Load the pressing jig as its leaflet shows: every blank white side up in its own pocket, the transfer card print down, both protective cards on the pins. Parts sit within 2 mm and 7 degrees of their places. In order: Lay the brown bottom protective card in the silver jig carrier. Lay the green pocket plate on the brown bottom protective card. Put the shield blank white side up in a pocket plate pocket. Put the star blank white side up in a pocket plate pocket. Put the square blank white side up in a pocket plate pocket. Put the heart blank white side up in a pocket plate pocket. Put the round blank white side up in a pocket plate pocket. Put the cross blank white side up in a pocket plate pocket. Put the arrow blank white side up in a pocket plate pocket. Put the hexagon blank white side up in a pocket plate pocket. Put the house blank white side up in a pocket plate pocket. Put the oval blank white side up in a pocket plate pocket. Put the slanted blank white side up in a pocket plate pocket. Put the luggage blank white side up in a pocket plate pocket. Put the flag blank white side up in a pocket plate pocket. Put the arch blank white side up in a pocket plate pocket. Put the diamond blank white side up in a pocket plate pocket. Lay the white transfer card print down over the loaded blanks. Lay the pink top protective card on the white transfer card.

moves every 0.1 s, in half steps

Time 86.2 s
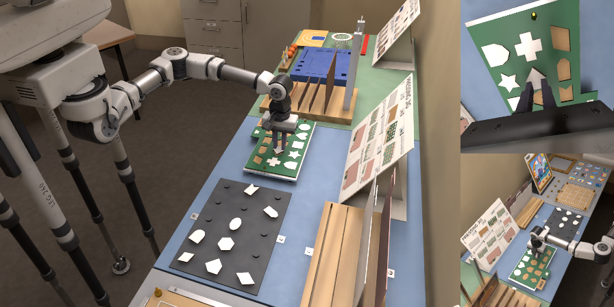C539 R528689487500600501407499536017e446620521

R498506500
R498508500498500502500
R500508500
hold
R500502500
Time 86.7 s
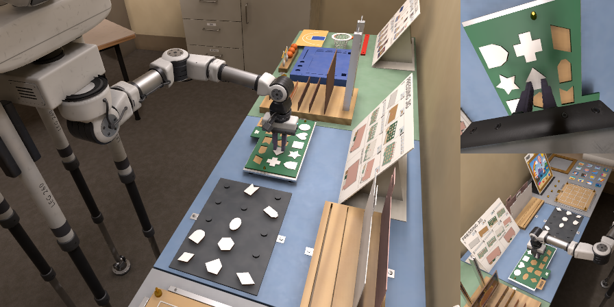C539 R528691487498600500407499536017e446621521

hold
hold
R500500500500500500510
R500500500500500500505
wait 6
R500486498
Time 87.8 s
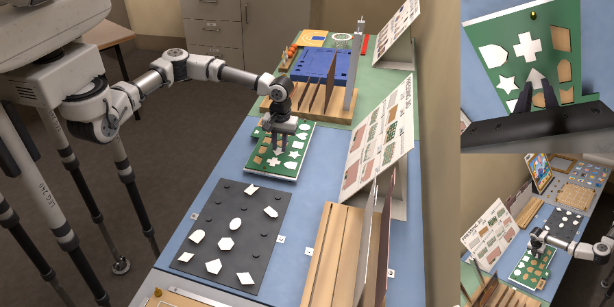C539 R528691487498600500407499536022e446621521

R497470492500500500503
R483462464500502500500
R468464435500504500507
R454478406500506500500
R444492387500508500504
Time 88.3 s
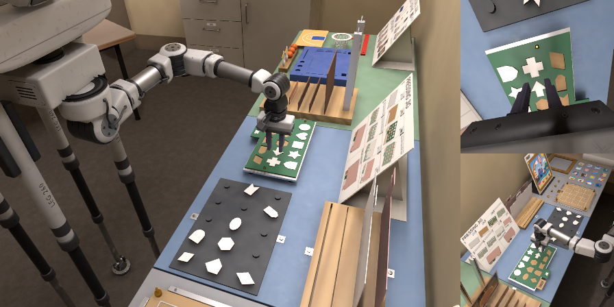C539 R522683475499600500408499538029e446616521

R440500378500508500500
R440500378500508500504e528500482
R440500378500508500500e536504477
R440500378498508502504
R440500378498506502500
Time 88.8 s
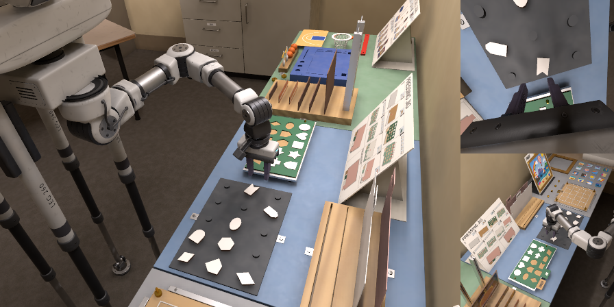C539 R507683443499600500411499545041e454615515

R438502378500506500504
R438502378500508500500
R440502378498508500504
R440500378498508500500
R442502383500508500503e568506414
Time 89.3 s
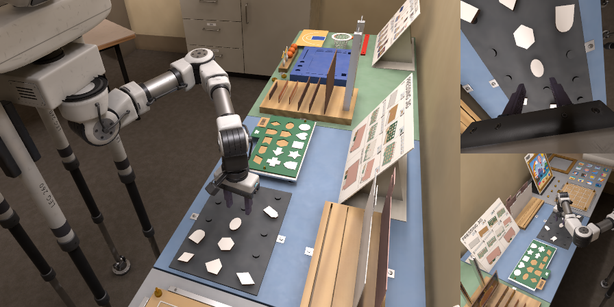C539 R491683411500600500414500551049e471615498

R449518397500506500500e560518413
R461534420498504500500
R478538456
R493534483
R500522498
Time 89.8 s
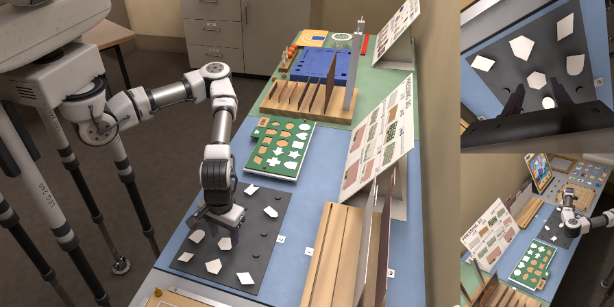C539 R482691394500600500416500554052e481619483

hold
hold
hold
R500508500
R500518500502500502500
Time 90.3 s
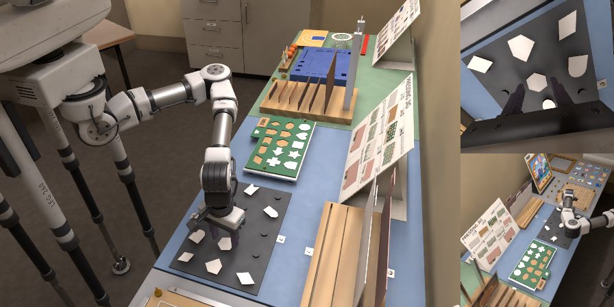C539 R482693394500600500416500554052e481620483

R500518500
R500512500
R500506500
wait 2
R500500500500500500460
R500500500500500500460
R500500500500500500460
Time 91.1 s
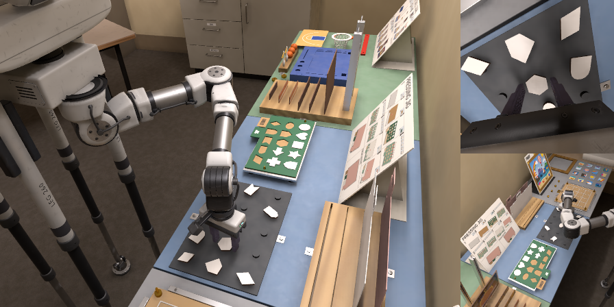C539 R482695394499600501416499554052e481622483

hold
R500500500500500500460
R500500500500500500490
R500500500500500500490
R500500500500500500490
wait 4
R500484500
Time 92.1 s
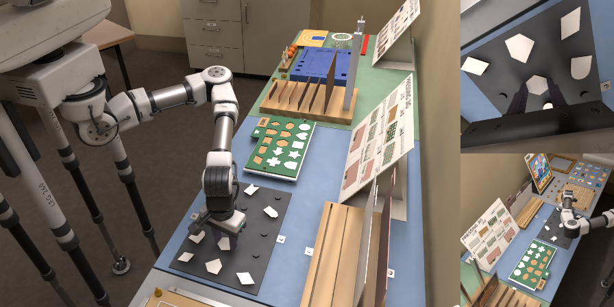C539 R482695394499600501416499554039e481622483

R500466502
R507448517
R519440540500498500500
R538456576500496500500
R551482605500494500500
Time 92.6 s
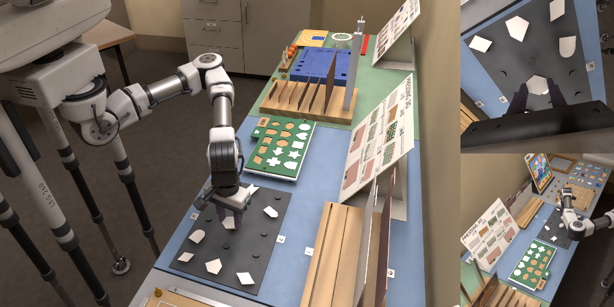C539 R488683405499600500415499552039e476615491

R560496620500494500500e430502594
R560500622500494500500
R559500624502492500500
R559498624502492500500
R559498624502494500500
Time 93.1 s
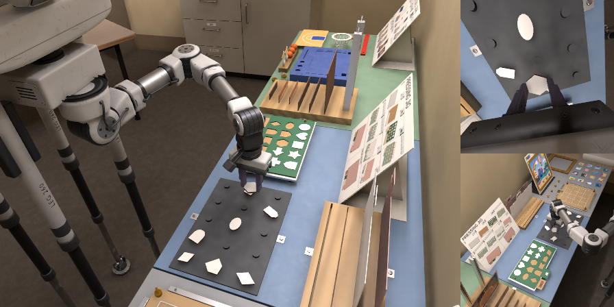C539 R503683437499600500412499547039e458615512

R560498622502494500500
R560498622502492500500
R560498622500492498500
R559500624500494498500
R559500624500494500500e481510512
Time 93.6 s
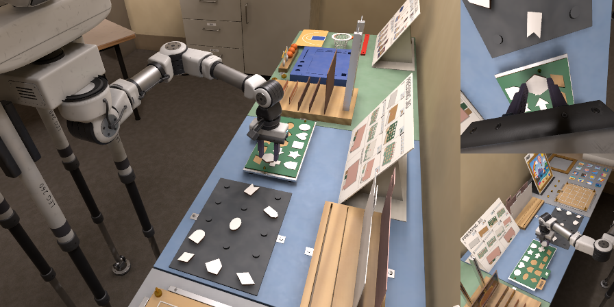C539 R519683470499600500409499541039e446615520

R560498622502494500500e489510507
R558500617502494498500
R551512603502494498500
R539526580500494500500
R524534544
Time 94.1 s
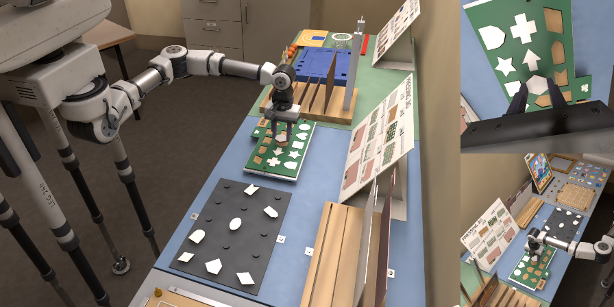C539 R531686496498600500407498536039e446618521

R511532515
R504520500502500498500
hold
hold
hold
R498504500
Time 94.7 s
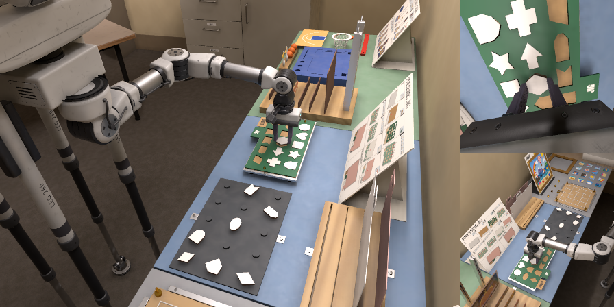C539 R532689497499600501407499536039e446621520

R498508502498498500500
R498508502
R500506500
R500504500
hold
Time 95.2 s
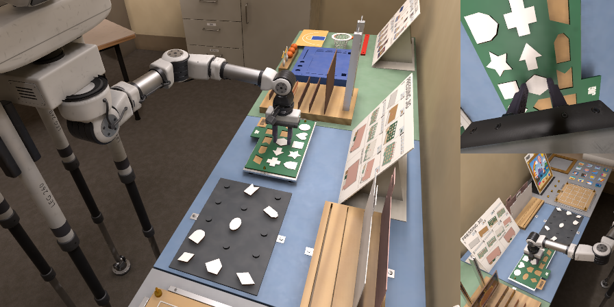C539 R532691497499600500407499536039e446622521

R500500500
hold
R500500500500500500510
R500500500500500500505
hold
hold
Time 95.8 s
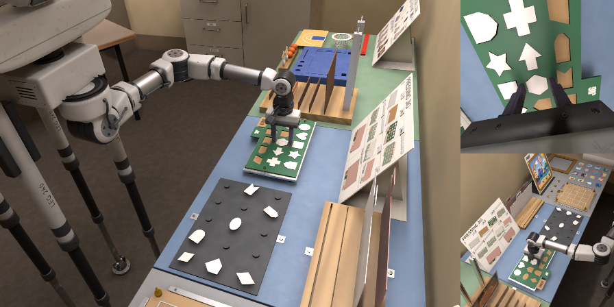C539 R532691497499600500407499536044e446622521

hold
hold
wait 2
R500486498
R497470492
R485462465500494500500
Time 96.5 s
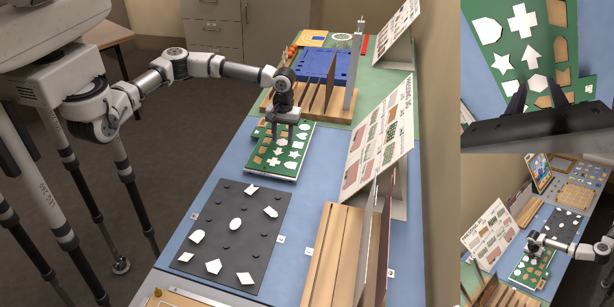C539 R531687496499600500406499535044e446620521

R468464435500488500500
R454476406500484500500
R446492387500482500500
R442500379500480500500
R442502379500480500503
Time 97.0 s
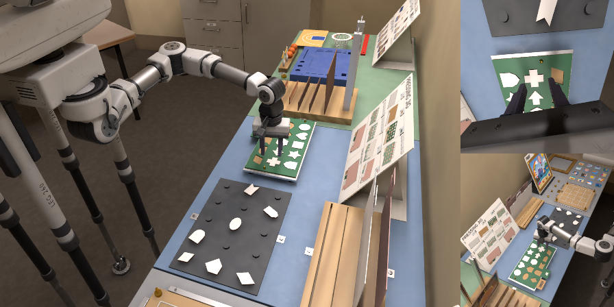C539 R518683469500600500402500520044e445615521

R442500379500480502500e525504486
R440502378498480502500e534504479
R440502378498480500500e543498470
R440500378500480500504e551498462
R441500376500480502500e560500453
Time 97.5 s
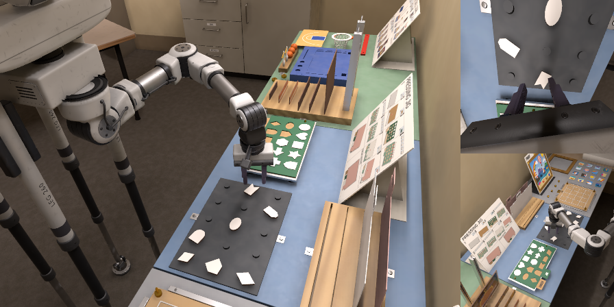C539 R503683437500600501400500502044e455615514

R442502379498478502500
R442502379498478500500
R440500378500480500500
R440500378500480500500
R440500378498480500500
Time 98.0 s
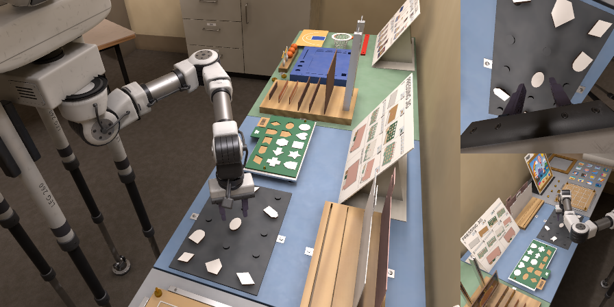C539 R487683405500600501401500483048e473614496

R440500378498480500500
R442504383500480500503
R451518399500482500500e545516396
R463532422498486500500e531530420
R478538456e516528453
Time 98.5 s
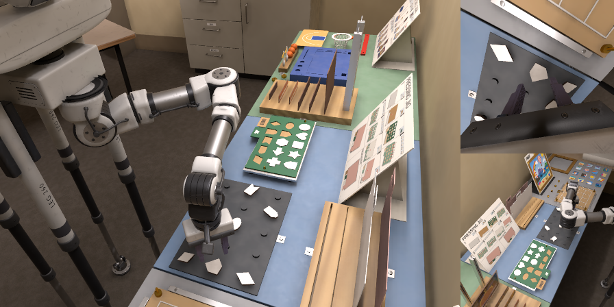C539 R475688379500600500405500468051e487617469

R493534483
R498522498
R500506500500500500500
hold
hold
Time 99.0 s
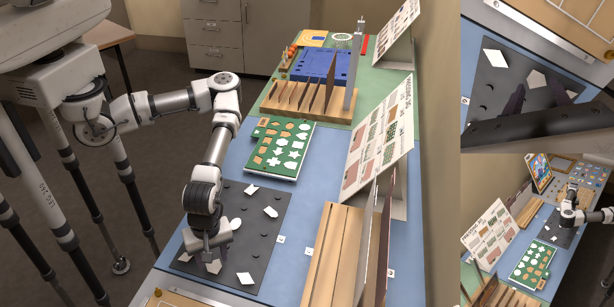C539 R475692378500600501405500468051e487619466

R502510500
R502520500500498502500
R500520500
R500512500
hold
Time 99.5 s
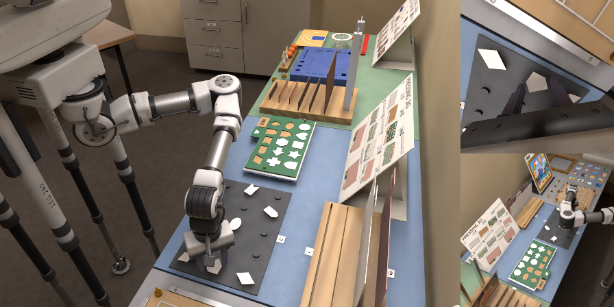C539 R475695378499600500406499467051e488621466

hold
R500500500500500500460
R500500500500500500460
R500500500500500500460
hold
R500500500500500500462
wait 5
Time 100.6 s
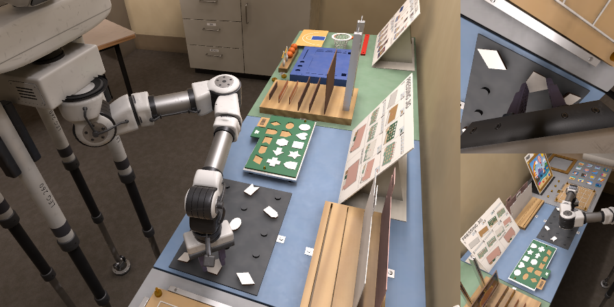C539 R475695378499600500406499467037e488621466

R500484500
R500466504
R506448519500496500500
R518440542500492500500
R537458578500486500500
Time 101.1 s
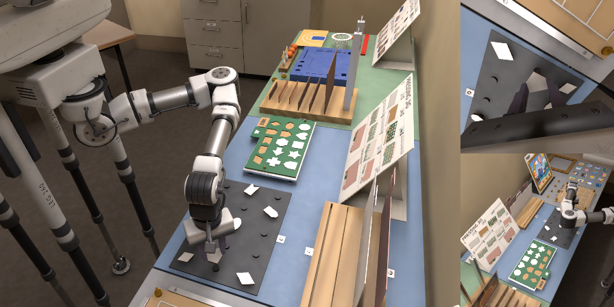C539 R476686382500600500407500464037e486616471

R551482609500480500500
R557496623500476502500
R559500628502476500500e432500611
R559500628502476500500
R557500625502476500500
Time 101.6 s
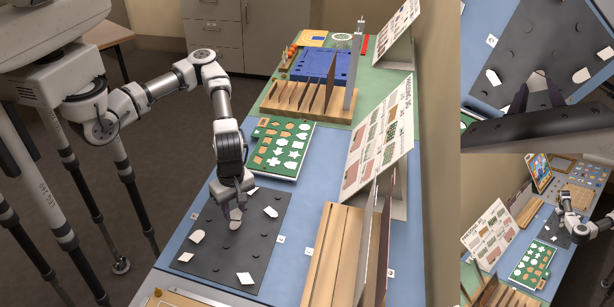C539 R491683413499600500416499446037e469614500

R557498625502476500500
R557498625502478500500
R559498626500478500500
R559498626500476498500
R559500626500476498500e447506537
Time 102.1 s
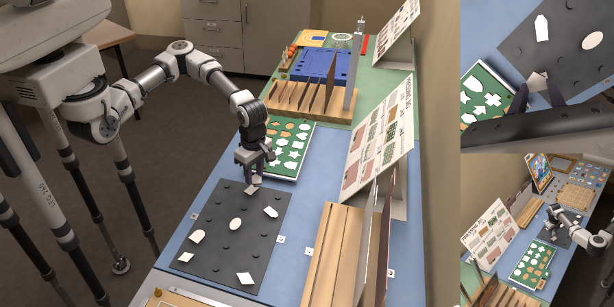C539 R506683446499600499429499430037e451613517

R557498625502476500500e457508528
R557498625502476500500
R557498623502476500500
R557500623500478500500
R559500624500478498500
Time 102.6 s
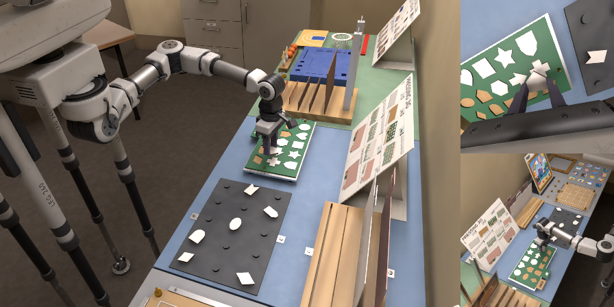C539 R521682479498600499446499416037e443615522

R559500624500476498500
R558500621502476498500
R549512605502480500500
R539524582502484500500
R524534548
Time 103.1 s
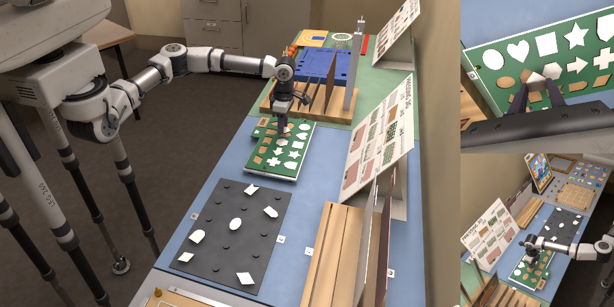C539 R534685508498600499463499407037e446617520

R513534517
R504522500
hold
hold
R500500500
R500502500500498500500
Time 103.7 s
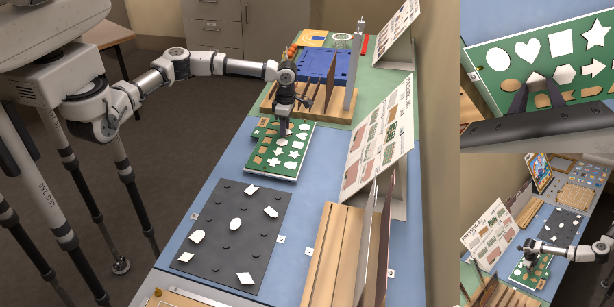C539 R535689511499600500463500407037e447620520

R500504500
R498506500498500498500
R498508500
R500508502500500500500
hold
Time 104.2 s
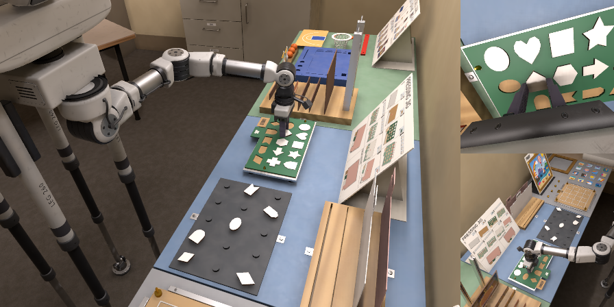C539 R535691511500600499464499407037e447621520

R500502500
hold
hold
R500500500500500500510
R500500500500500500505
hold
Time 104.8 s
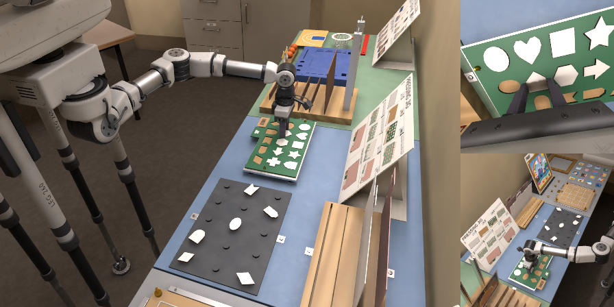C539 R535691511499600500464499407046e447621520

hold
hold
hold
hold
hold
R500484498
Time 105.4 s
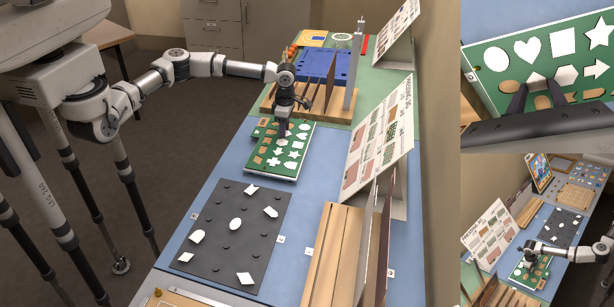C539 R535691511499600500464499407042e447621520

R497468490500496500500
R482460458500482500500
R464464425500468500500
R453478396500458500500
R446492381500450500500e485488507
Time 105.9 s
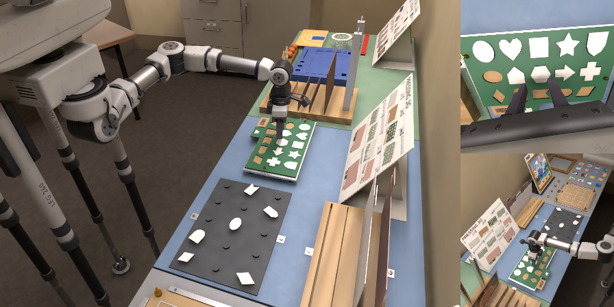C539 R529683497500600500484500401042e443615522

R441500372500446500500e496494502
R439502370500446502500
R439502370498446502500
R441502370498446502500
R441500370500446500500
